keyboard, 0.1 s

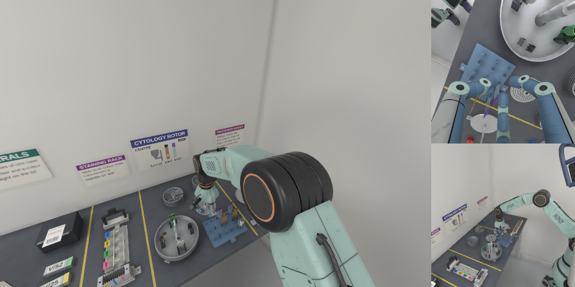R -35 592 462, 0 100 -1, -49 1 87, 24, tips 0 -20 146, 17 10 147, -17 10 146. Base. Head -5 30. Camera 720, 0 49 87, 100 0 0

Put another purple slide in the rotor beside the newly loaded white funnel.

> d7 f2 w6 q10
